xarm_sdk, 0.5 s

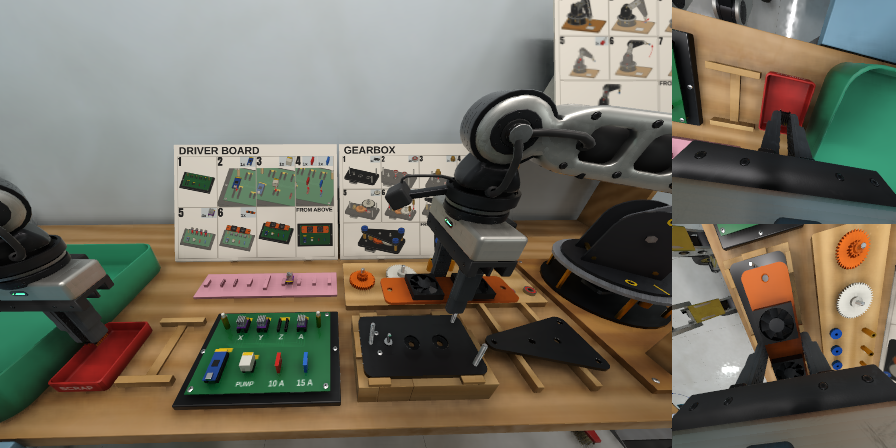R 353 -164 142, 0 0 -100, 100 -1 0, 45. L 352 361 69, 0 0 -100, 2 100 0, 11. Base. Camera 130 -3 376, 87 -3 -50, -3 -100 0
right.set_servo_cartesian([352.5, -164.2, 141.5, -179.9, -0.3, 89.4])
right.set_gripper_position(349)
left.set_servo_cartesian([352.0, 361.0, 69.1, 179.8, 0.2, 178.7])
left.set_gripper_position(83)
base.move(0.0, 0.0, 0.0)

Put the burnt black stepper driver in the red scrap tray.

right.set_servo_cartesian([352.5, -164.1, 141.7, -179.9, -0.2, 89.4])
right.set_gripper_position(272)
left.set_servo_cartesian([349.7, 361.1, 46.3, 179.9, 0.2, 178.7])
left.set_gripper_position(1)
base.move(-0.2, 0.0, 0.0)
